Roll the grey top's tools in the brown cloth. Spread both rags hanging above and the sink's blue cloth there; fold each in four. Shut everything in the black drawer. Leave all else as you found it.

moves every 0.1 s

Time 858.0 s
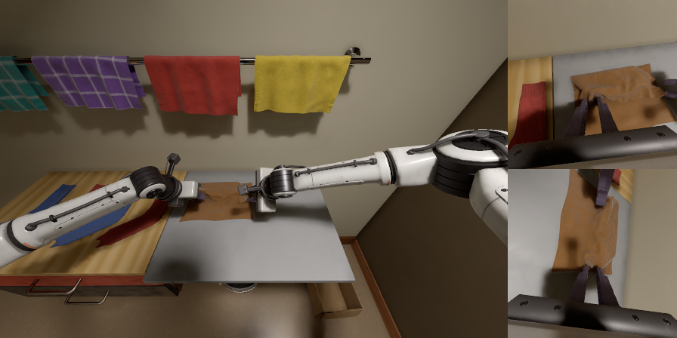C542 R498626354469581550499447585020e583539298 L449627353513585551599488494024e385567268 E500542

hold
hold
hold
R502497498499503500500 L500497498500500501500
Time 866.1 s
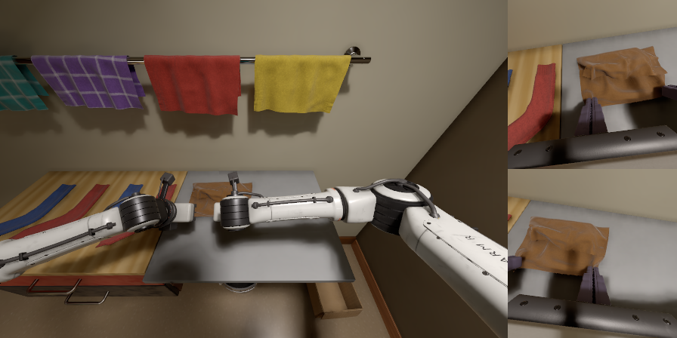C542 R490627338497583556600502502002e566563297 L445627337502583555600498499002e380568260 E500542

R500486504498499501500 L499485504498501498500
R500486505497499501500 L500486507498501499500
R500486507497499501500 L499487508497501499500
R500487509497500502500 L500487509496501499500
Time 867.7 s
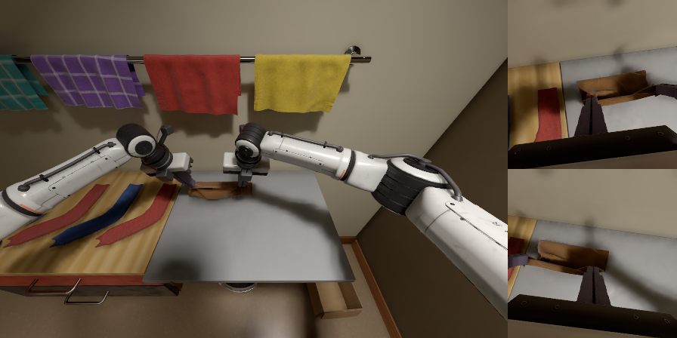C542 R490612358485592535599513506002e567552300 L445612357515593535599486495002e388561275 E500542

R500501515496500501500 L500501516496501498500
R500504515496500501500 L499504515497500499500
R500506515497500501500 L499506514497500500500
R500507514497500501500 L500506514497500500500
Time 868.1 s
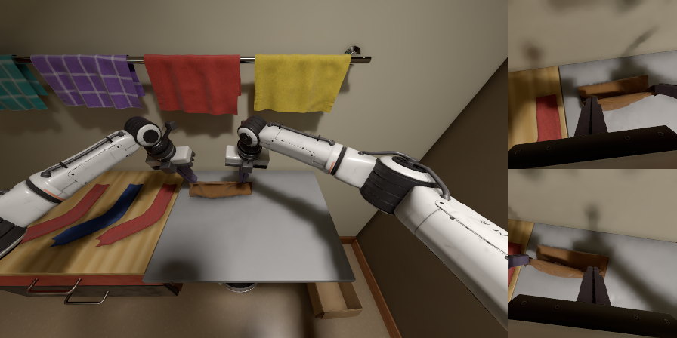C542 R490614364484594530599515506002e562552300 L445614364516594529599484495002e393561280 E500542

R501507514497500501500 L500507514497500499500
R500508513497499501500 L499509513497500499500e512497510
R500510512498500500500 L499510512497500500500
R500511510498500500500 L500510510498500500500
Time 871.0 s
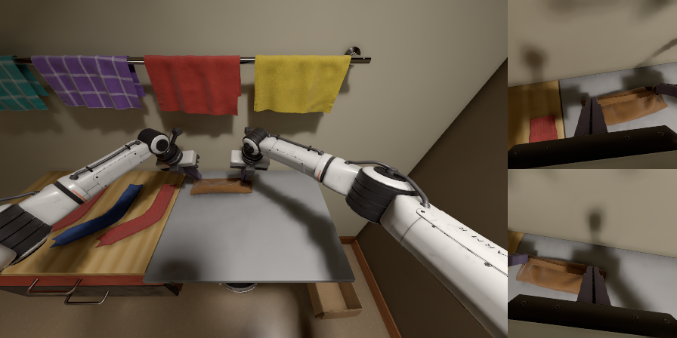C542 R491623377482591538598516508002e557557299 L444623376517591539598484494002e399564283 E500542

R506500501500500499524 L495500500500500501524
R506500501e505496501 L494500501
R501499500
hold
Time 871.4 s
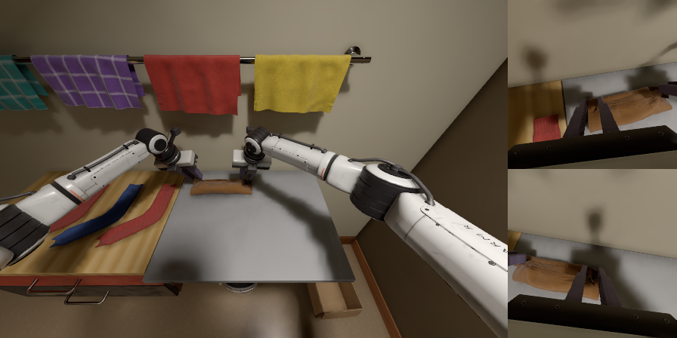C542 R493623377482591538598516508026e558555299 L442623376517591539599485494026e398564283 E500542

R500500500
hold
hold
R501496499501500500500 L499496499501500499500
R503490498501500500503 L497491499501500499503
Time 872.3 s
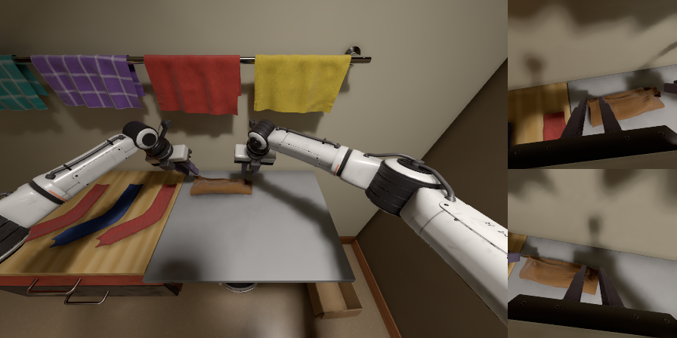C542 R496614375483589542598515509030e565553300 L439614374517589543599484493031e394562280 E500542

R506481488505500501500 L495481488505500500500e481493486
R506483485506500501503 L495483485505500500500
R506484484506500500500 L495483485506500499500
R505484485506500500500 L495484485506500499504
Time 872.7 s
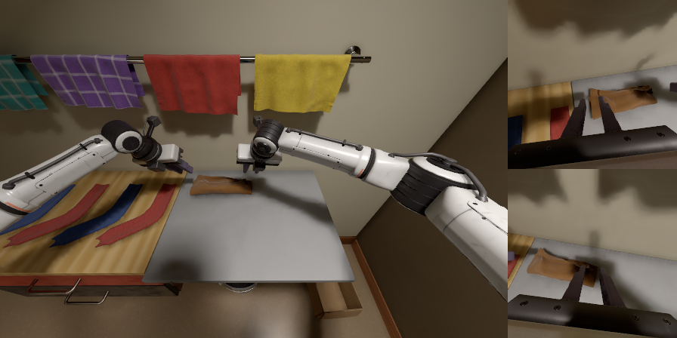C542 R498606368482584550598515510033e576551299 L437606368517584551598485492031e385559273 E500542

R505485486505500500500e515493498 L496486485505500500500
R505487487504500500500 L497486487504501500500
R504489490503500499500 L497489490504501500500
R502492493503500499500 L498493493503500500500
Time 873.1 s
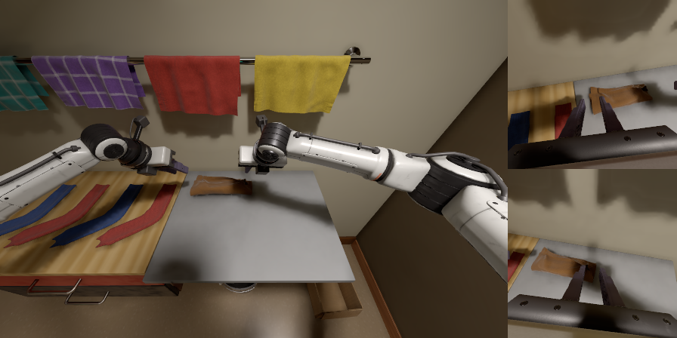C542 R500601363482581556598514511033e582550298 L436601363517581556598485491035e379558266 E500542

R501496496 L499496496
hold
hold
hold
hold
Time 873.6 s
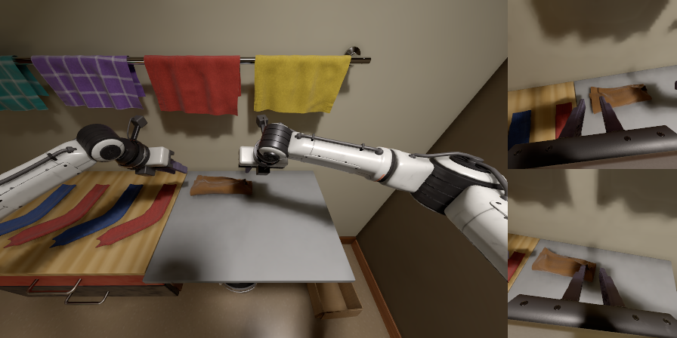C542 R500600363482581557598514511033e583549297 L436600362517580557598485491035e378557265 E500542

hold
R499498501502499499503 L499498501502501502500
R499496501505497497500 L499496501505502504500
R499495500508495494500 L499495501508504506500
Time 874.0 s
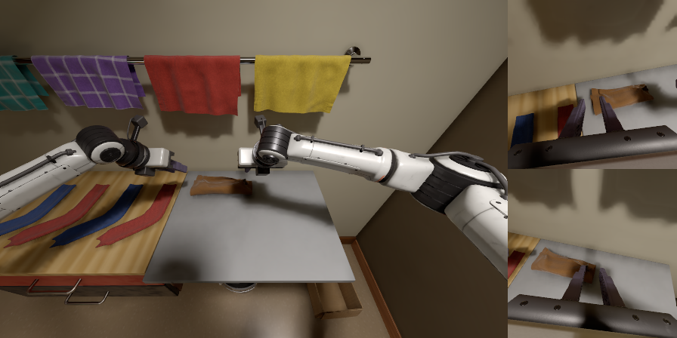C542 R500599363483578560598510515033e582549298 L435599362516578561599490488035e378557264 E500542

R499494501510494493504 L499495501509505508503
R498493502512494492500 L498493501510505509500
R498492502513493491500 L498492501512505509504
R497492501513492491500 L498491501513506510500
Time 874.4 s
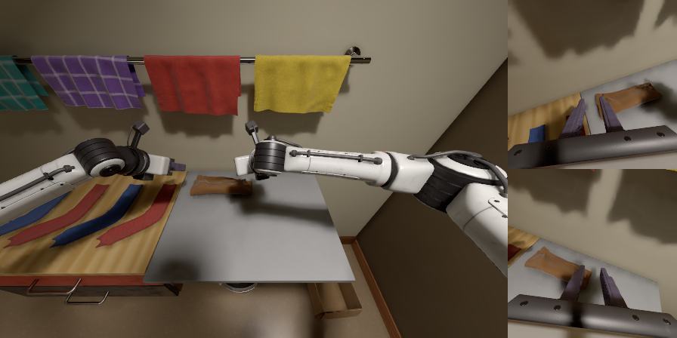C542 R499596363486568572597493525037e582548298 L435596363511569572598506479039e376557261 E500542

R497491501513493491500 L499491501512506510505
R497491501513493491500e500495501 L499491502512506510500
R497492501513492491503e500494501 L499491501512506510500
R498492501512493491500 L499491501512506510500
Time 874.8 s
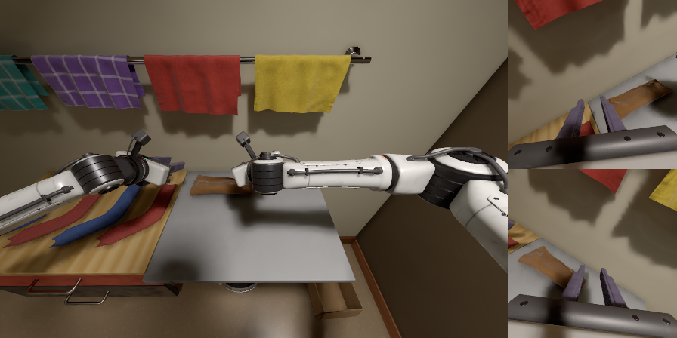C542 R498592364485554583591474533037e582546298 L434591363508556583593526473040e374557257 E500542

R497491501512493492505 L500491501512506510500
R496491501513492491500 L500491501513506510500
R497492500513492491500 L499490501513506510503
R497491500513493491500 L500490500512506509500
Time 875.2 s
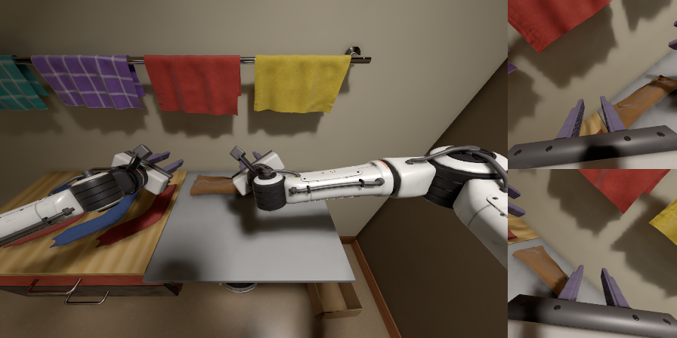C542 R497588364482541589583458536042e582545298 L434588364509542590586543472040e372558253 E500542

R497491500513493491500 L500490500512505509504
R496491500513493491500e499494501 L500491500512505510500
R496491500513493492503 L500490500512506510500
R495491500513492492500 L500490501512506510500
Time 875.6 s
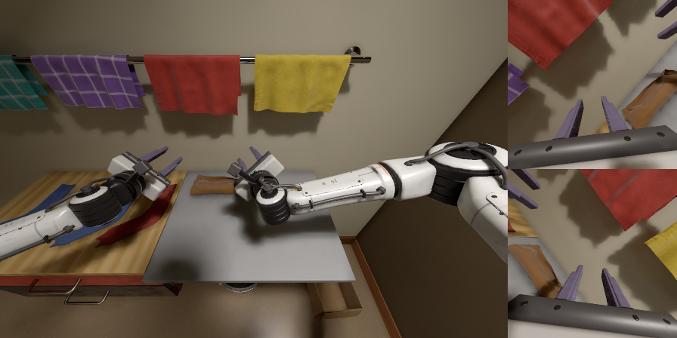C542 R495584364475524594571438534045e582544298 L434583364512524596574562475044e371558249 E500542

R496492501513493491500 L500490501513505510500
R497490504514497491500 L500490503513502510503
R496489506515500492500 L499489505514499510500e505510503
R496490506515501493500 L499489507514497510500
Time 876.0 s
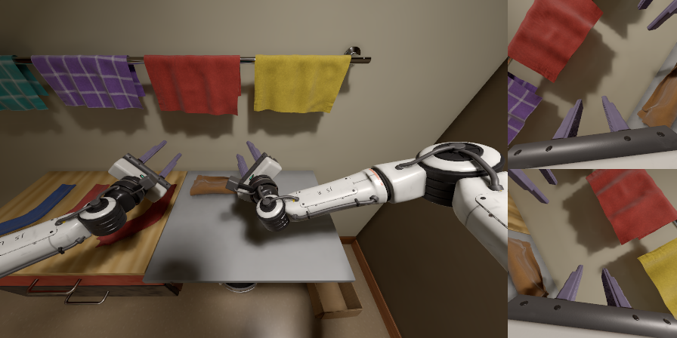C542 R493580366473509596561425524045e580544299 L434579365512509599564575485047e371561248 E500542

R497490506516501493500 L499488507514497510500
R497490506516501493500e484502503 L499488506514497510500
R496489506516501493503e484501503 L500488506514497510500
R496488506516501493500 L500488506514497510500
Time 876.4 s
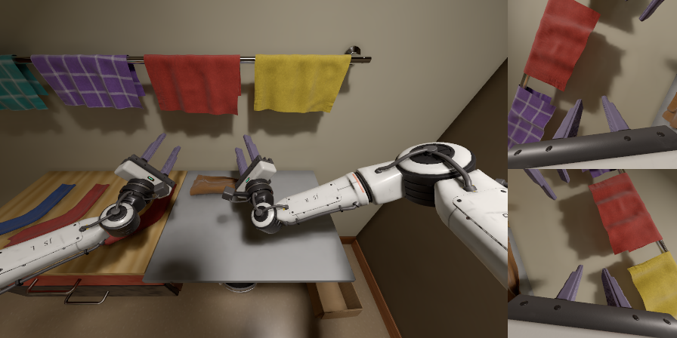C542 R491574368474485596551414500045e574545300 L434573368508487599550586508047e375567250 E500542

R496490505515501493500 L500488505514497511500
R496490505515501493500 L500488505514497511500
R495490505515501493500 L500489505514497510503
R496490505515501492500 L500489505514497510500
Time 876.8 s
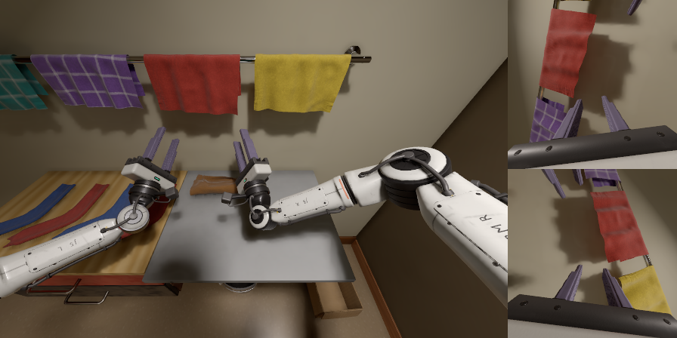C542 R489570371473466590542411479048e568548300 L434567370507467594535589529047e379573252 E500542

R496490504516501492500 L501488505514498510500
R495490504516501493500e490512498 L501488505514498510500
R495490504515501493500e494516497 L501489504513497510500
R496491503514501493500e495513497 L501490503512497509500
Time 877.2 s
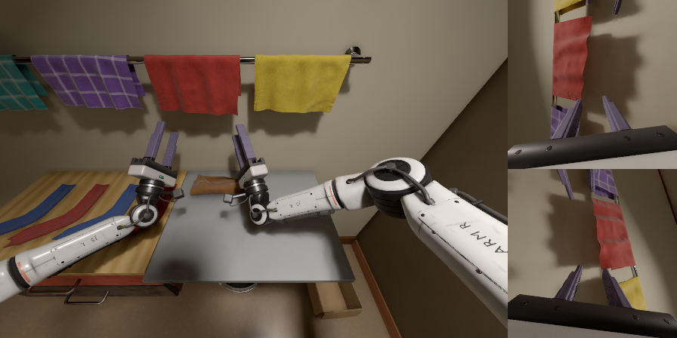C542 R487565373470449580531415457048e564553300 L434563372510449586519585548050e383576256 E500542

R496492503512501494500e493510498 L502491503511498508500
R497494502510501496500e496509497 L501493503509498507500
R498496501507500497500e498508498 L500495502507499505500
R499497501504500498500 L501497501504500503500
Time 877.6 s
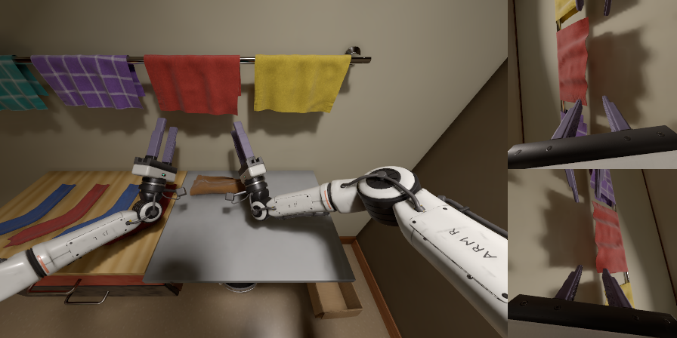C542 R486563373467440573525420446048e562557299 L434560373513440579510580559050e386577260 E500542

hold
L499500500
hold
hold
hold
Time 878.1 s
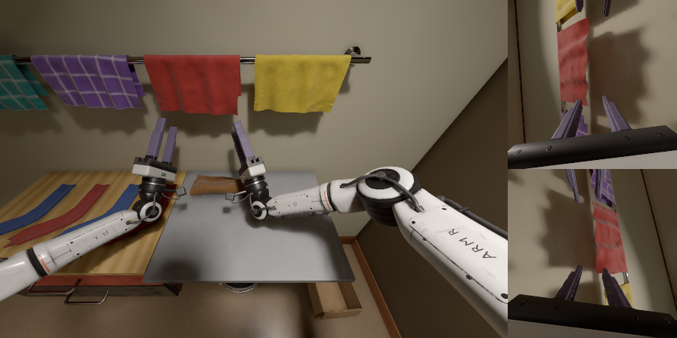C542 R486563374467440573525420445048e562557299 L434560373514440579510580559050e386577261 E500542

R500497501 L500497501
R500493502501500500500 L500493503
R499489504 L499488504501499500500
R499487505501500501500 L499486505502499499500
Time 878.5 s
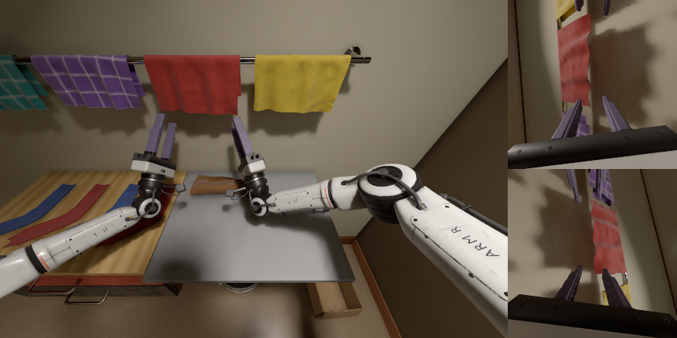C542 R486559375467439572525421445048e562556299 L434556375513439578510579560050e386577261 E500542

R499484505502500501500 L500484506502500499500
R498483505502500501500 L500483506
R498484504 L499483506501500500500
R499486504501500500500 L499485505502500500500
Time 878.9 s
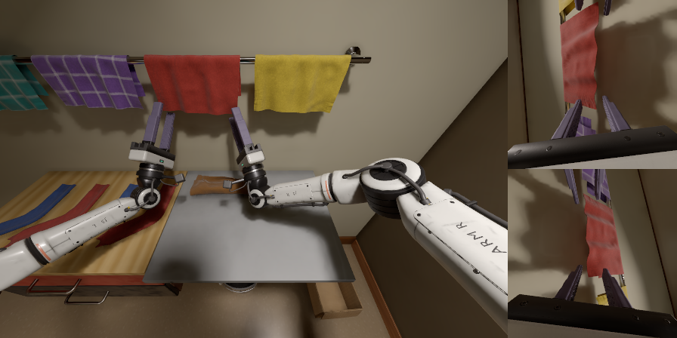C542 R485552377468437571526422443048e562553300 L434549378512437577510578562050e386575263 E500542

R500489504502500500500 L500489504
R499492503 L500491503501500500500
R499495501
L500499501
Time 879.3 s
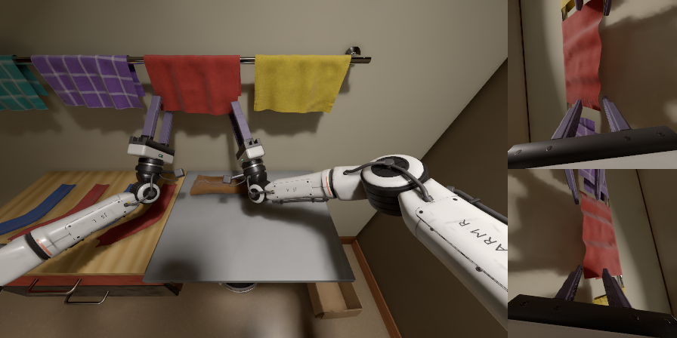C542 R485549378468436570526423442048e562552300 L434546379513436576511577563050e387574265 E500542

hold
R500501500500500501490 L500500500500500500485
R500500500500500501490
R500500499500500500490
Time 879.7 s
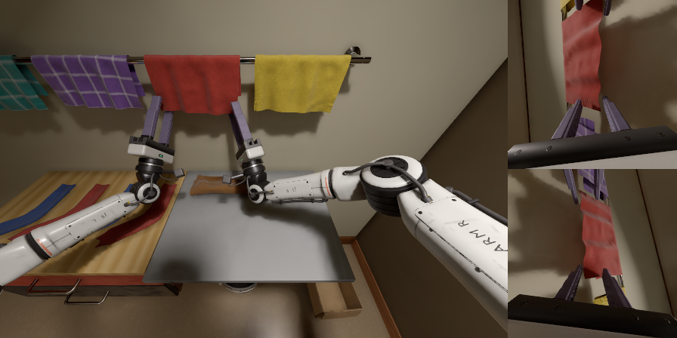C542 R485549378468436570527423442041e562552300 L434545379513436576511577563050e387574265 E500542

R500500500
R500500500500500500495
hold
hold
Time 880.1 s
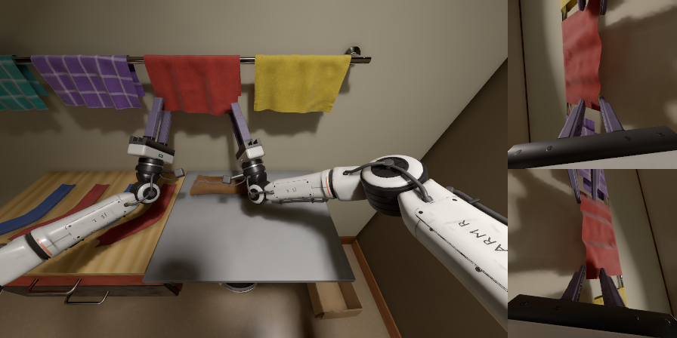C542 R485549378468436570527423442035e562552300 L434546379513436576511577563035e387574265 E500542

hold
R500501500500500500490 L500500500500500500485
R500501500500500500490
R500500500500500500495
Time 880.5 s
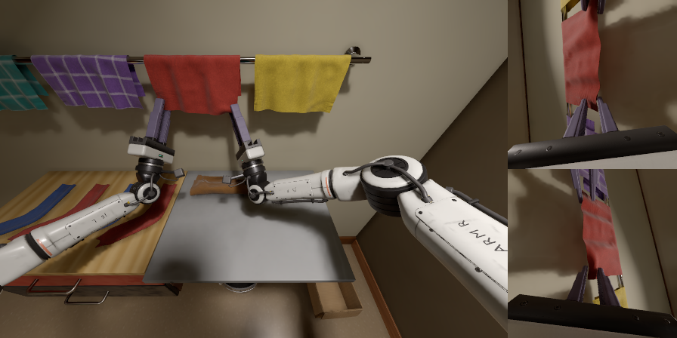C542 R485549378468436570527423442023e562552300 L434546379513436576510577563020e387574265 E500542

hold
hold
hold
R500500500500500500491 L500500500500500500489
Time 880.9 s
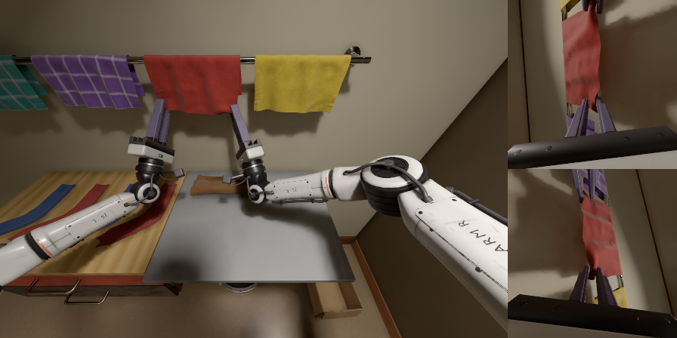C542 R485549378468436570527423442010e562552300 L434546379513436576510577563010e387574265 E500542

hold
R500500500500500500497
hold
L500500500500500500495
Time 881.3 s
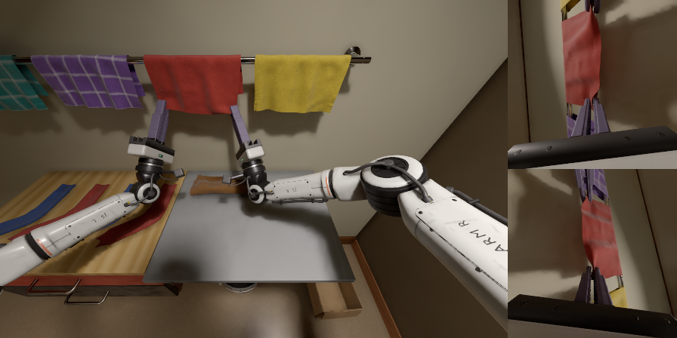C542 R485549378468436570527423442007e562552300 L434546379513436576510577563008e387574265 E500542

hold
hold
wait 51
R500499498498500499500 L500500498497500500500
R500498495495500498500e508487503 L500499495495500501500
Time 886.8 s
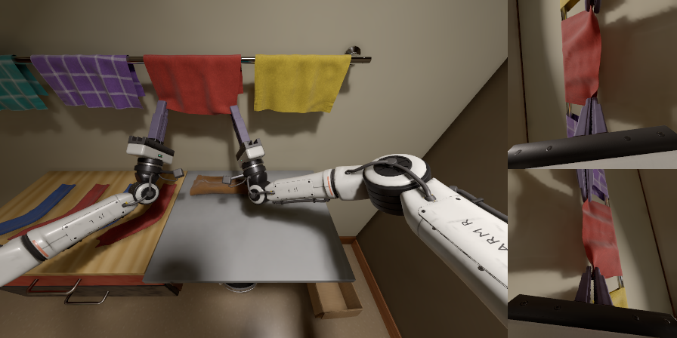C542 R485549377468438571526422443007e563551300 L434546378513438578510579561002e386574264 E500542

R500497492493500497500e514482503 L500498491493500501500e486490488
R500497491492500495500 L500497489491500501500
R500496489490500495500 L500497488489500502500
R499495488489500495500 L500498487488500502500
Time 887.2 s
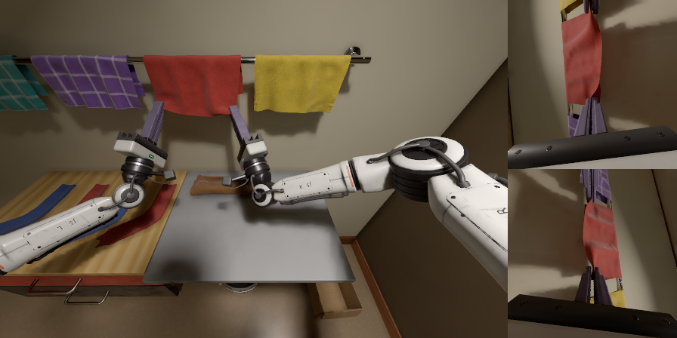C542 R485548372464451579520413455007e570543301 L434545373514451586508587548002e379569257 E500542

R499495487489500495500 L501498486488500502500
R500495487489500495500 L501497486488500502500
R500496487488500495500 L500497486487501503500
R500496487488500495500 L500497486487501502500
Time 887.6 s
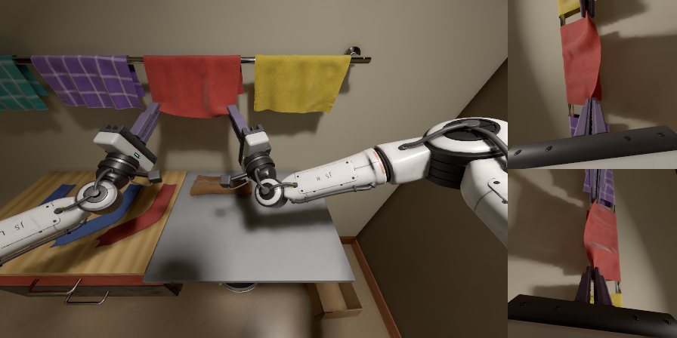C542 R485546367461467586514406470007e578535300 L434544367515466593505594533002e372561250 E500542

R500496486489500494500e511477496 L500498486487500502500
R500496486489500495500e508476496 L500499486487500502500e490476488
R500496487489500495500 L500499486487500502500
R500496487489500495500 L499498485488500502500
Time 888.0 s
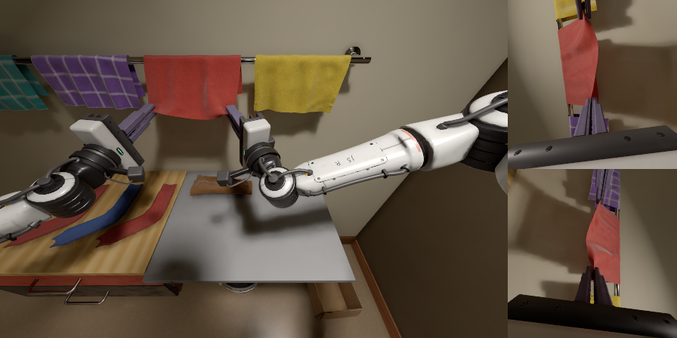C542 R485544360459488590505401488007e582525298 L434543360516488598502599512002e367550245 E500542

R500499486488500495500 L500500486487500502500
R500499487488500496500 L500501487487500501500
R500500487488500496500 L500502487487500501500
R500501487487501497500 L499503487487500501500
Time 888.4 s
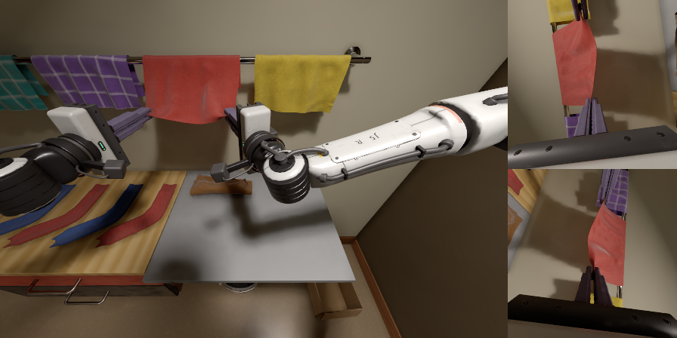C542 R485544355459505591499400505007e584517296 L434543355516505599500600495002e365543240 E500542

R500502487487501497500e499480494 L500503487487500501500
R500502487488501497500e499479494 L500503487487500501500
R499502487488500497500 L500503487487500501500
R499502487487500497500 L500504486487500501500
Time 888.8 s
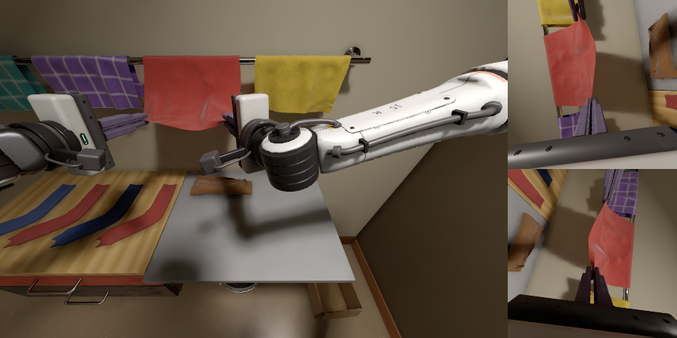C542 R485545348460526588494404526007e584509293 L434544348516527595498596473002e364539238 E500542

R500502487487501497500 L500504486487500501500
R500501486488501497500 L500503486487500501500
R500502486488501496500 L500503486487500500500
R500502486487501496500 L500503486487500501500
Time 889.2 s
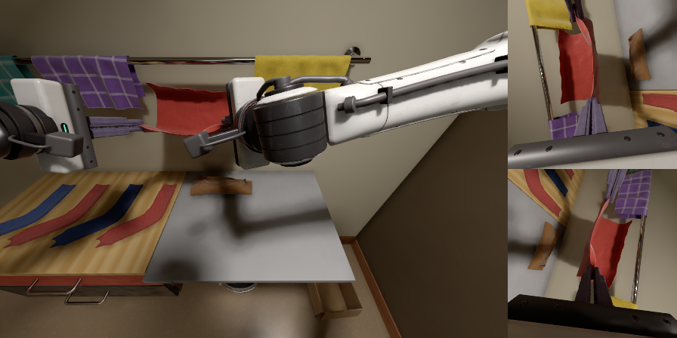C542 R485546342464544582490411544007e584503291 L434546342515545588497589455002e365537240 E500542

R500502486487500497500 L500503486487500501500
R500504486487500498500 L500504486486500501500
R500505487488502499500 L500506487487499500500
R500508487488504499500 L500509488488499499500
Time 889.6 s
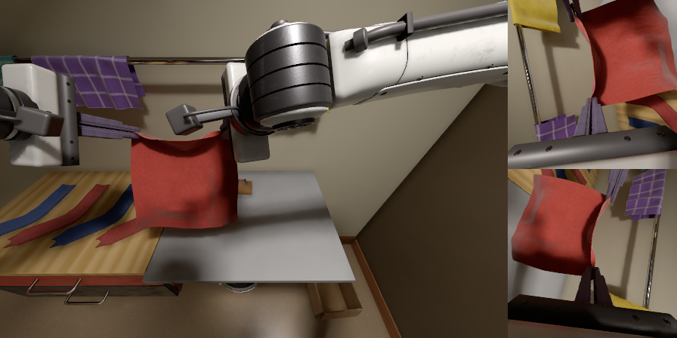C542 R485548336467560572489421560007e583500289 L434548335515561578496579439002e366536245 E500542

R500510488488505500500e492495499 L499510489488499499500
R500511488488505500500 L499510489488498500500
R501511488488505500500 L500511488488498500500
R500510488488505500500 L500511488488498499500
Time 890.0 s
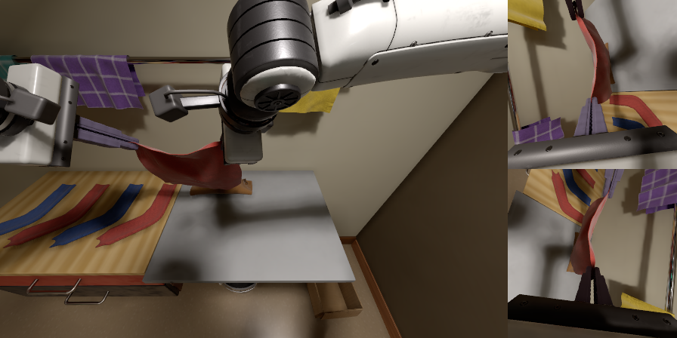C542 R485552331471571564493432573007e579498290 L433552331514573567498568427002e367536249 E500542

R500509490489504500500 L499510489489498499500
R500509491491504500500 L499509491490499500500
R500508492493503500500 L500507493492499500500
R500505494494502500500 L500504494495499500500
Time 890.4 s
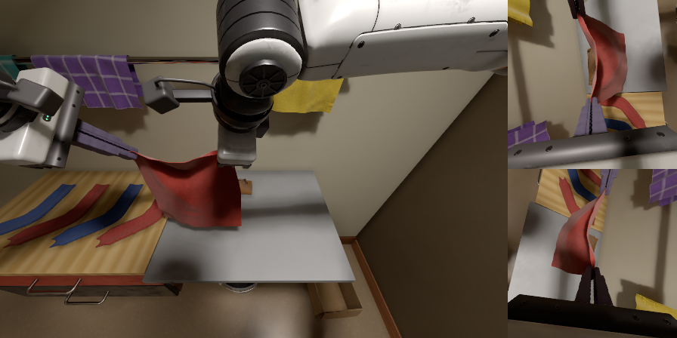C542 R485556327475580554498444583007e577499291 L433556326513582555500556417002e369536253 E500542

R500502497 L500502496497500500500
L500501499
hold
hold
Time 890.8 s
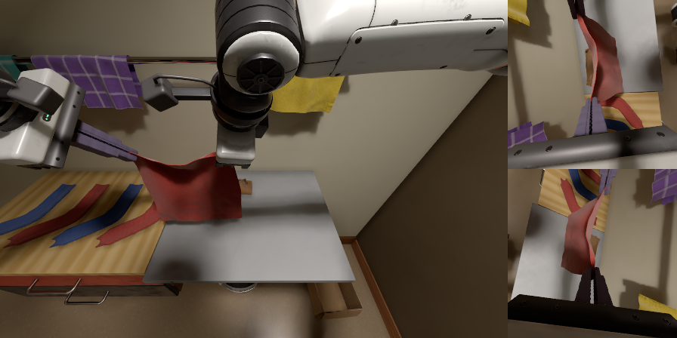C542 R485556326475581553499445584007e577499291 L433556326513583554500554416002e369536254 E500542

hold
hold
hold
hold
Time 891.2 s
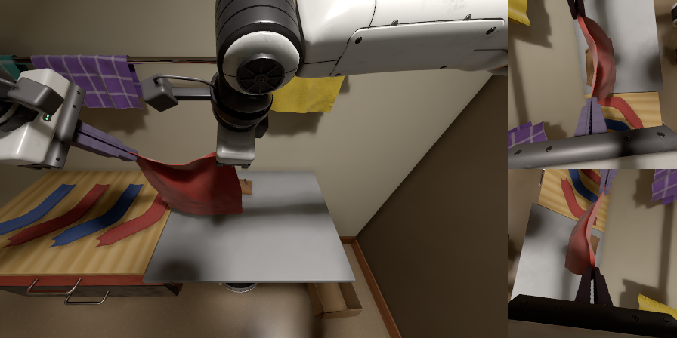C542 R485556326475581553499445584007e577499291 L433556326513583554500554416002e369536254 E500542

hold
hold
hold
hold
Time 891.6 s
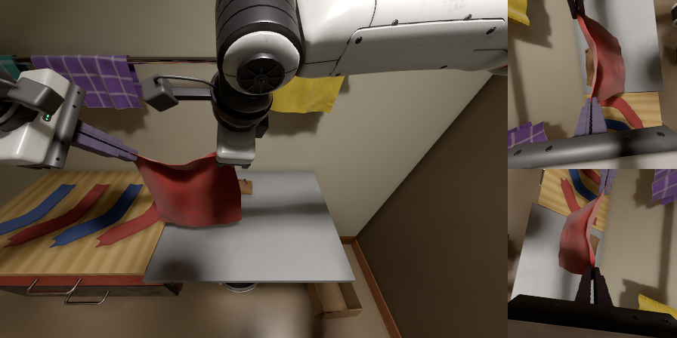C542 R485556326475581553499445584007e577499291 L433556326513583554500554416002e369536254 E500542

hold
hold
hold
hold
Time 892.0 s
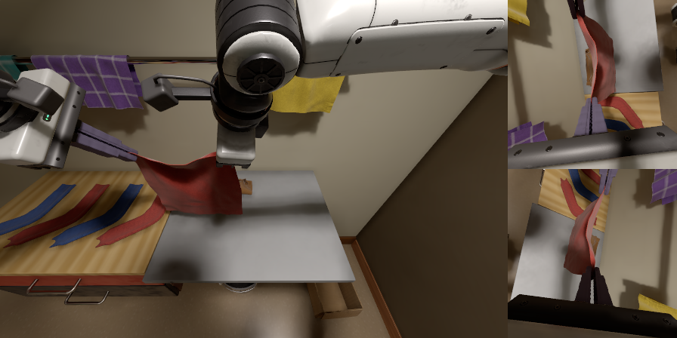C542 R485556326475581553499445584007e577499291 L433556326513583554500554416002e369536254 E500542

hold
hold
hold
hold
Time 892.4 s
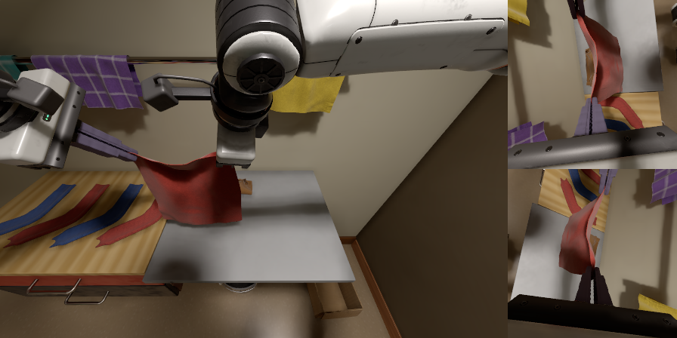C542 R485556326475581553499445584007e577499291 L433556326513583554500554416002e369536254 E500542

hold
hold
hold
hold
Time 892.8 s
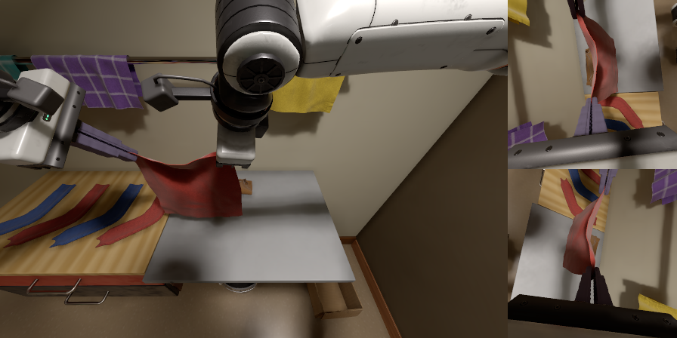C542 R485556326475581553499445584007e577499291 L433556326513583554500554416002e369536254 E500542

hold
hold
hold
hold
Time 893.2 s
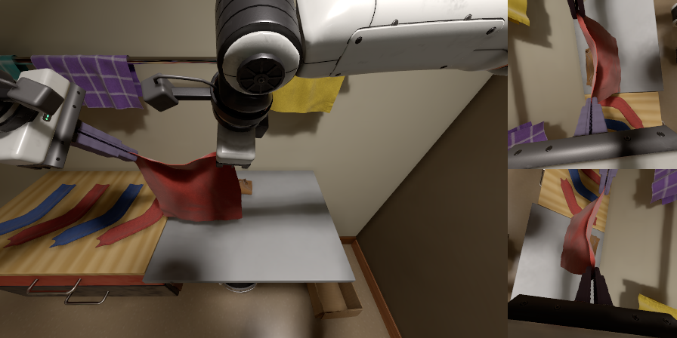C542 R485556326475581553499445584007e577499291 L433556326513583554500554416002e369536254 E500542

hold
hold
R501501504 L500501504
R501503508499500500500 L500503508499499500500
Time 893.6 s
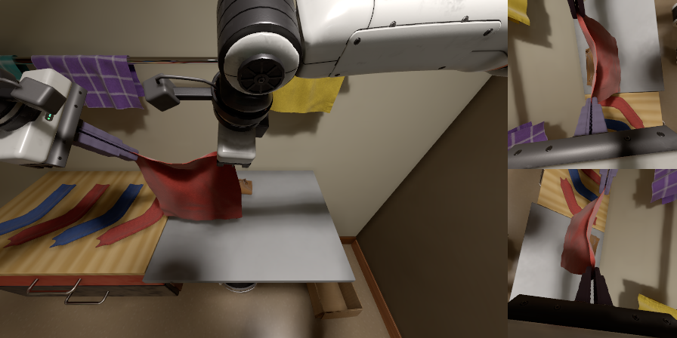C542 R485556327475581553498445584007e577500291 L433556326513583554500554416002e369536254 E500542

R501505513 L500504513
R501505516499501500500 L500504516499500499500e503499508
R501506518498501500500 L499505518498500499500
R501507519 L499505519
